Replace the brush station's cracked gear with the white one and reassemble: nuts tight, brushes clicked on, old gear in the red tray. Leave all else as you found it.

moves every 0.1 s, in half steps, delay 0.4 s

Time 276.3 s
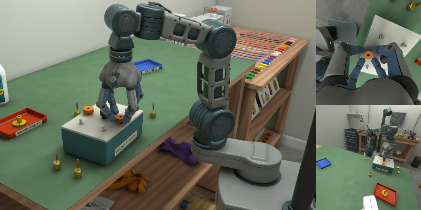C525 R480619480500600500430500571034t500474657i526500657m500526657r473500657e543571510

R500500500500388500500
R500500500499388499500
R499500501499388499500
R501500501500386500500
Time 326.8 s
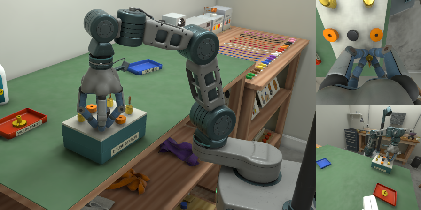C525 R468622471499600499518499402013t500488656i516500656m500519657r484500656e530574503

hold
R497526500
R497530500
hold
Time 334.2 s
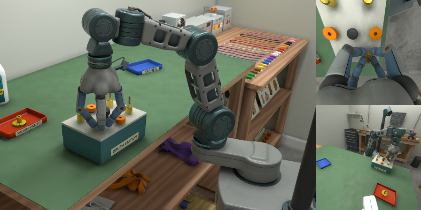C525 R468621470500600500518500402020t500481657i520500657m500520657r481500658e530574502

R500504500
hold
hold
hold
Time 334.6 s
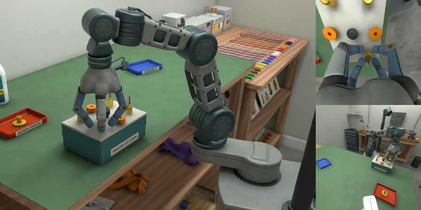C525 R468621470500600500518500402037t500472657i527500657m500528657r472500657e530575502

R501454501t500495500i506500500m500506500r494500500
R507408501
R527398504501500504500t500496500
R548414511500500508500
R575432521499500507500
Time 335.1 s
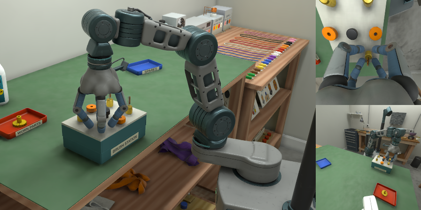C525 R468621470500600500518500402037t500472657i527500657m500528657r472500657e530575502

R588452523499500504500
R559476514
hold
R500502500
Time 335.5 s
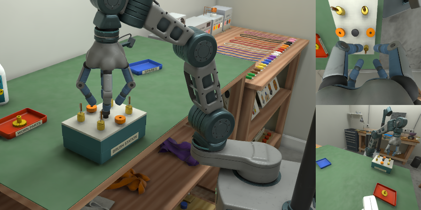C525 R473602471497600499518500402048t500467657i533500657m500533657r466500657e530574500

hold
hold
hold
hold
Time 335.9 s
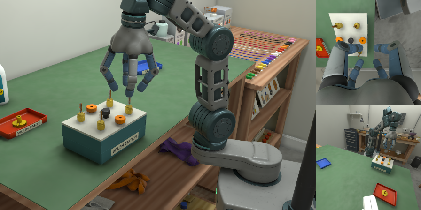C525 R485596474494600499518500402048t500467657i533500657m500534657r466500657e540571505

hold
hold
hold
hold
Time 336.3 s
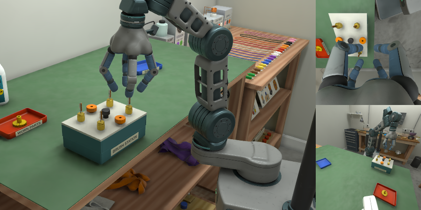C525 R485596474495600499518500402048t500467657i533500657m500534657r466500657e540571505

hold
hold
hold
hold
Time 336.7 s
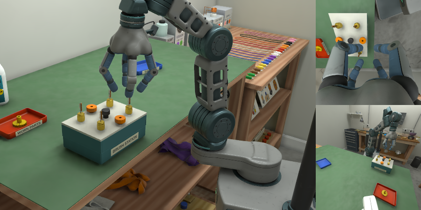C525 R485596474495600499518500402048t500467657i533500657m500534657r466500657e540571505

hold
hold
hold
hold
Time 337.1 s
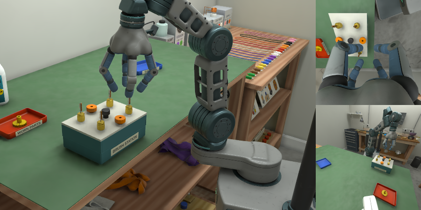C525 R485596474495600499518500402048t500467657i533500657m500534657r466500657e540571505

done
